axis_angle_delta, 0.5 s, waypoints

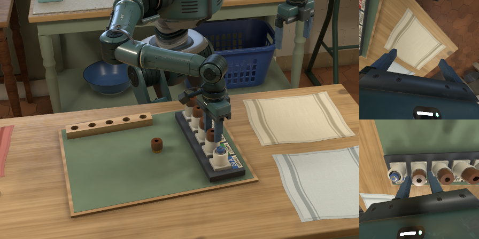R 549 -297 921, 0 0 -100, -99 14 0, 43. L 475 75 1072, 0 0 -100, 0 100 0, 110. Base. Camera 1544 -1116 1849, -67 48 -56, 59 81 -2

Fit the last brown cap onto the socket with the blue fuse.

right position: -1.9 -1.6 3.6; rotation: 0.00 -0.01 1.00 8.3
base: 0.0 0.0 0.0
